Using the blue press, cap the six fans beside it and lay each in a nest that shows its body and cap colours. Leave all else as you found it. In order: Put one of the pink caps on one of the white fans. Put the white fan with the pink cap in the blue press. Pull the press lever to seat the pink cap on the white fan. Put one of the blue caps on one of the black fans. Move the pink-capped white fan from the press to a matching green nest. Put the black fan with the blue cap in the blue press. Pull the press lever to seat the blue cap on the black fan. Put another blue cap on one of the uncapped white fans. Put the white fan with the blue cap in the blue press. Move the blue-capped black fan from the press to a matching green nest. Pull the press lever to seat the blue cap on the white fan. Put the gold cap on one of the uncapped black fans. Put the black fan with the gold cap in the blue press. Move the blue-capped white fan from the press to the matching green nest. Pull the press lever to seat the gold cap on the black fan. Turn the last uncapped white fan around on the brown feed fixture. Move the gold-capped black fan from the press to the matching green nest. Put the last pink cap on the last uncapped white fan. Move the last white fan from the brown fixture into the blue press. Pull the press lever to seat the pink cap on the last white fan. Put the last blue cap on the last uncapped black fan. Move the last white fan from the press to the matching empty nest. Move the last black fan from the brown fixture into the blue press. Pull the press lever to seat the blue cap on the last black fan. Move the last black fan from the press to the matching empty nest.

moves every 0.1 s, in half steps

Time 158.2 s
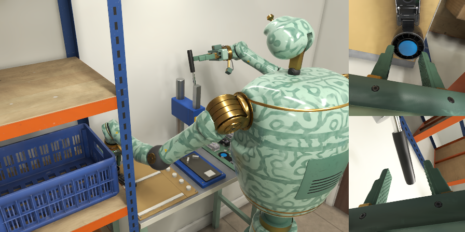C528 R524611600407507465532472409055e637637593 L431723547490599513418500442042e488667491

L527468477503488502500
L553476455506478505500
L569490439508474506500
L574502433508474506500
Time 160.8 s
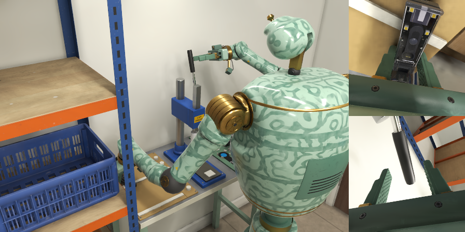C528 R524611600407507465532472409055e636636593 L442734537481597516434500425034e501680474

L500482500500500500494
L503462500
L508432499
L521416498502502501500
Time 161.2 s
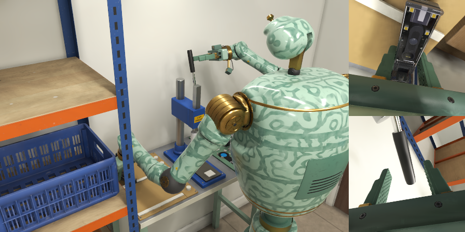C528 R524611600407507465532472409055e636637593 L443727537481597517434500425034e501679474

L556440501500506500500
L594480504500508500500e553528489
L613500508500510500500
L616504508498510499500
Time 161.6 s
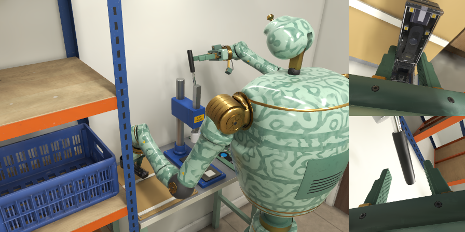C528 R524611600407507465532472410055e636636593 L459719538481596518431500428034e509684471

L616506508500510497500
L616506508501510498500
L617504506500510500500
L617504506498510499500
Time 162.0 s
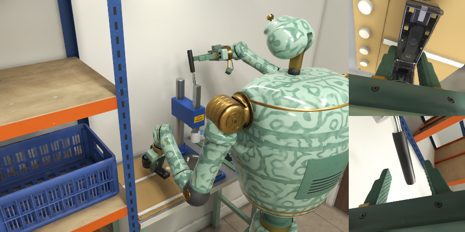C528 R524611600407507465532472410055e636636593 L483720540482596519426500433034e523689467

L616504508500510497500
L614504507501510498500
L612504506500510500500
L607504506500510500500
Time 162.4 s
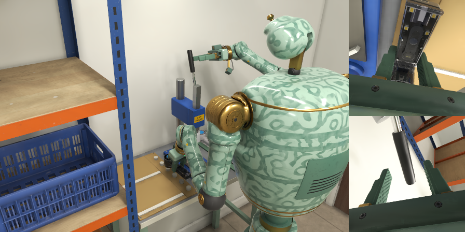C528 R524611600407507465532472410055e636636593 L507721541484597520421500439034e536691465

L582502506
L554502505501504498500
L526500502
hold
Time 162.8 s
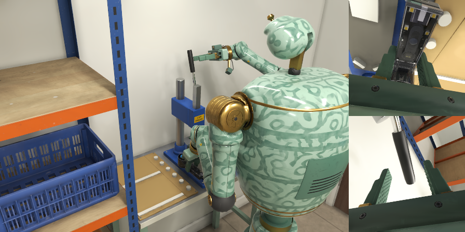C528 R524611600407507465532472409055e636636593 L520722542485597521419500442034e543691464

hold
hold
L511500508e498500506
L524500518e505502516
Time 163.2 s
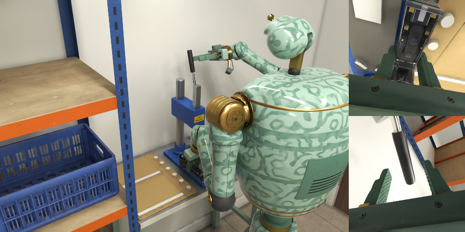C528 R524611600407507465532472409055e637636593 L522722543485597521419500442034e542691464

L544500532e520502530
L560500544500500500500e528500540
L559506545
L544514537
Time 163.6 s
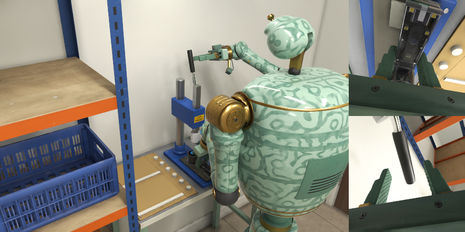C528 R525611600407507465532472409055e637636593 L533723552485597521419500442034e547691471

L522524524
L503528512
L496522505
L498512503
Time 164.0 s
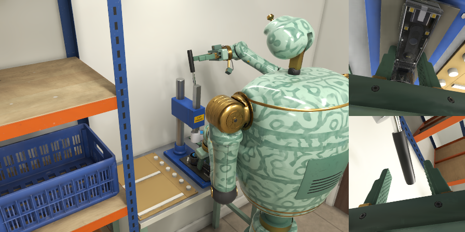C528 R524611600407507465532472409055e637636593 L534728555485597521419500442034e546691473

hold
L500502500500500500517
hold
hold
hold
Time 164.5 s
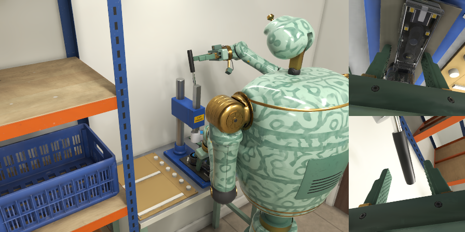C528 R524611600407507465532472409055e637636593 L534729555485597521419500442051e545691473

L501496498
L501486498
L501470496500500500540
L496446485500500500540e512500504
